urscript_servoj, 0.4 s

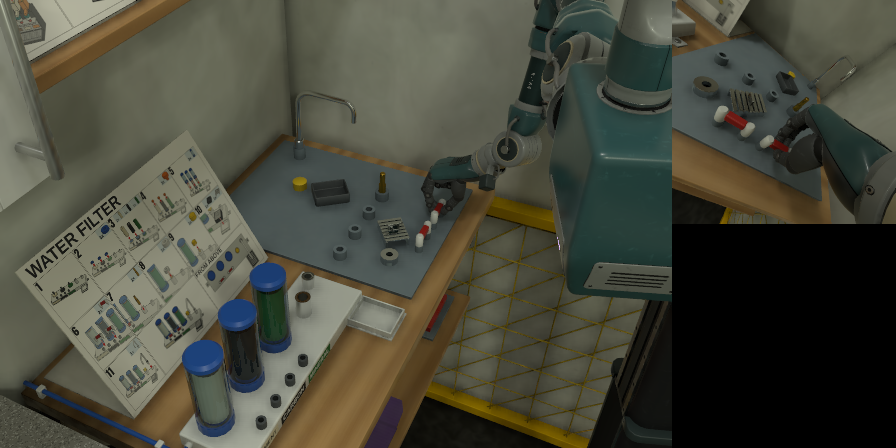R joints 28 99 -108 115 -53 -46 153, 228 -466 46, 16 -5 -99, 93 -33 17, 7, tips 15 34 124, 23 56 126, 7 56 125, -10 42 56, -22 42 51. Torso joints 854. Base. Camera 283 708 962, 10 -76 -64, -99 -12 -2
servoj([0.4821, 1.7229, -1.8900, 2.0080, -0.9218, -0.8045, 2.6709])
rq_move(237)
set_thumb([0.015, 0.034, 0.124])
set_index([0.023, 0.056, 0.126])
set_middle([0.007, 0.056, 0.125])
set_ring([-0.010, 0.042, 0.056])
set_little([-0.022, 0.042, 0.051])
set_torso([0.854])
set_base([0.000, 0.000, 0.0000])

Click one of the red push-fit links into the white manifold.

servoj([0.1878, 1.7260, -1.6284, 2.0169, -0.9221, -0.8406, 2.7107])
rq_move(255)
set_thumb([0.017, 0.055, 0.116])
set_index([0.022, 0.045, 0.121])
set_middle([0.006, 0.045, 0.120])
set_ring([-0.011, 0.042, 0.057])
set_little([-0.021, 0.042, 0.051])
set_torso([0.850])
set_base([0.000, 0.000, -0.0001])
